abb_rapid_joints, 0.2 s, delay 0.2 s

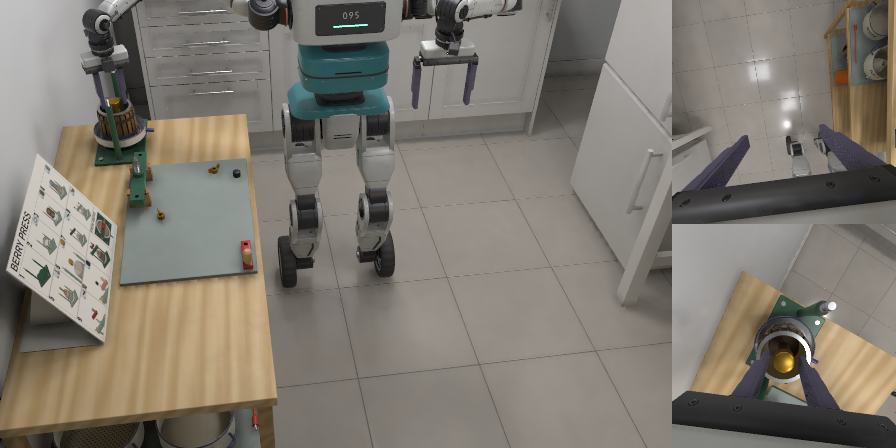R joints 61 130 -87 86 -70 73 114, 78 -714 157, 0 0 -100, -34 94 0, 52. L joints 114 34 -92 83 -71 103 -129, 492 181 335, 0 0 -100, 0 -100 0, 128. Torso joints 384. Base. Camera 2085 -373 1354, -74 13 -66, 16 99 1
T_ROB_R: MoveAbsJ [61.2,129.7,-86.5,86.2,-69.9,72.6,114.3], vmax, fine, tool0;
T_ROB_R: g_MoveTo 52.2;
T_ROB_L: MoveAbsJ [114.1,33.7,-92.2,83.4,-71.1,103.2,-128.5], vmax, fine, tool0;
T_ROB_L: g_MoveTo 128.0;
Set_torso [384.5];
Set_base [0.0,0.0,0.0];

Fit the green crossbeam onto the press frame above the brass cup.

T_ROB_R: MoveAbsJ [57.9,132.9,-76.7,89.5,-68.3,79.5,120.3], vmax, fine, tool0;
T_ROB_R: g_MoveTo 60.2;
T_ROB_L: MoveAbsJ [114.2,33.7,-92.2,83.3,-71.1,103.3,-128.6], vmax, fine, tool0;
